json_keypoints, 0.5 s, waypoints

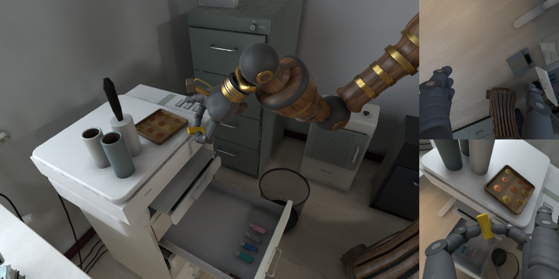R 628 -415 453, 49 -40 -78, -34 -91 25, 16, tips 0 -23 130, 23 90 139, 0 11 132, -23 90 139. L 699 237 390, 0 0 -100, 0 -100 0, 126, tips 0 76 145, 23 -74 147, 0 -74 147, -23 -74 147. Camera 773 78 852, -26 -72 -65, -92 39 -7
{"right": {"points": [569.1, -367.2, 546.5, 633.9, -398.5, 448.8, 621.9, -430.9, 457.7], "thumb": [0.0, -22.5, 129.7], "index": [23.0, 90.4, 139.1], "middle": [0.0, 10.9, 131.6], "ring": [-23.0, 89.9, 139.4]}, "left": {"points": [698.6, 237.5, 509.5, 698.7, 164.4, 389.5, 698.6, 310.5, 389.5], "thumb": [0.0, 75.8, 144.9], "index": [23.0, -74.1, 146.5], "middle": [0.0, -74.1, 146.5], "ring": [-23.0, -74.1, 146.5]}}

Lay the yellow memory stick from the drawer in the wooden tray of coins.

{"right": {"points": [641.6, -471.2, 580.3, 682.1, -495.0, 469.4, 675.8, -514.1, 473.1], "thumb": [0.0, -16.5, 126.7], "index": [23.0, 93.9, 137.0], "middle": [0.0, 2.9, 127.6], "ring": [-23.0, 92.3, 137.7]}, "left": {"points": [699.2, 237.6, 508.8, 699.2, 164.6, 388.7, 699.1, 310.7, 388.8]}}
